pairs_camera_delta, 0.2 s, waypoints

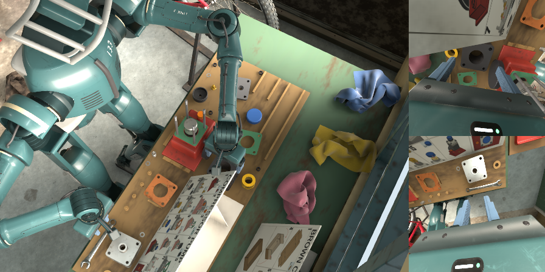R -285 243 1513, 0 40 92, -50 79 -34, 32. L 59 75 1667, 1 40 92, -85 -48 21, 93. Base. Camera 1696, -1 -40 -91

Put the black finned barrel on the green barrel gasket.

R: position x=+0 y=+0 z=+0 | L: position x=+0 y=+9 z=+20 rotation rx=-0.3 ry=+0.3 rz=-0.1
